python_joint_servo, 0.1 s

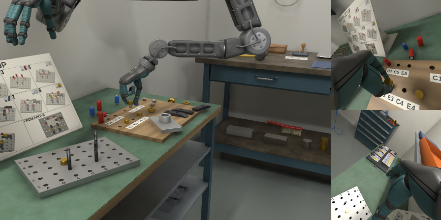R joints 47 7 -38 89 12 -93 37, 634 -48 370, 0 0 -100, 100 0 0, 96, tips 15 -12 123, 21 106 124, 4 106 125, -13 107 122. L joints -8 32 -59 122 0 -55 14, 226 -9 94, 1 1 -100, -61 79 0, 8, tips 15 -30 124, 16 -61 125, 6 -44 69, -10 -40 61. Torso joints 552. Base. Camera 1303 565 471, -88 -35 -32, -38 93 1
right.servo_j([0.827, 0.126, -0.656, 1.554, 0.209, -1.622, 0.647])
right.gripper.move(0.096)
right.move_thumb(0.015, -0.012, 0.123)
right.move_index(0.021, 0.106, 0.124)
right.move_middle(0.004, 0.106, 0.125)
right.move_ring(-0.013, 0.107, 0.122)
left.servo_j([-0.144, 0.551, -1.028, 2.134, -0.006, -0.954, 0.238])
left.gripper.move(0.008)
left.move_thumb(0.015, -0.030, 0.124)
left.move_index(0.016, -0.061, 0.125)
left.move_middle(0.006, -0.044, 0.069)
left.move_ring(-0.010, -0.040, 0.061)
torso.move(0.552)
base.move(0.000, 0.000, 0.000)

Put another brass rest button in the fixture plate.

left.servo_j([0.021, 0.547, -1.011, 2.100, 0.219, -0.990, 0.117])
left.gripper.move(0.000)
left.move_thumb(0.016, -0.039, 0.122)
left.move_index(0.017, -0.053, 0.123)
left.move_middle(0.006, -0.044, 0.066)
left.move_ring(-0.010, -0.041, 0.058)
